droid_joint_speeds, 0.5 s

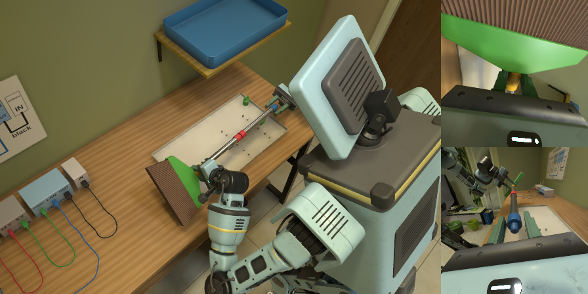R joints 50 36 -24 78 131 -80 83, 502 -186 150, -2 100 1, 99 2 15, 38. L joints 38 37 -24 138 10 -88 132, 486 244 163, 78 1 -63, 63 0 78, 26. Torso joints 427. Base. Camera -15 726 1285, 38 -45 -81, -71 -71 6

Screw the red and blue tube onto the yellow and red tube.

[-0.07, -0.22, 0.33, 0.00, -0.31, -0.21, -2.06, 0.65, 0.00, 0.00, 0.00, 0.00, 0.00, 0.00, 0.00, 1.00, -0.001, 0.000, 0.000, 0.000]
